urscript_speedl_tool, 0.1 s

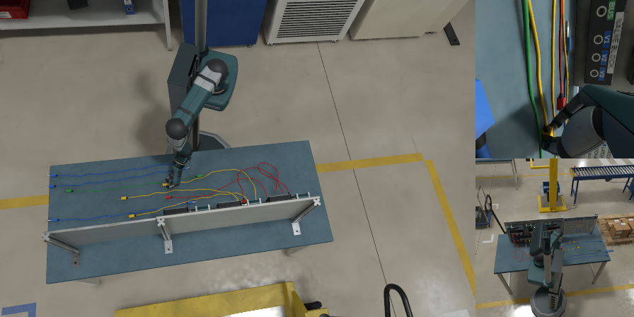R -185 1908 596, -70 69 -19, 27 0 -96, 0, tips 13 35 124, 16 58 125, 6 44 70. Base. Camera 2802, 10 92 37, 99 -11 0

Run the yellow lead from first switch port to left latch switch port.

speedl(in_tool([-0.056, -0.001, -0.052, 0.00, 0.00, 0.00]), a=5)
rq_move(254)
set_thumb([0.000, 0.000, 0.000])
set_index([0.000, 0.000, 0.000])
set_middle([0.000, 0.001, -0.018])
set_base([0.000, 0.000, 0.00])
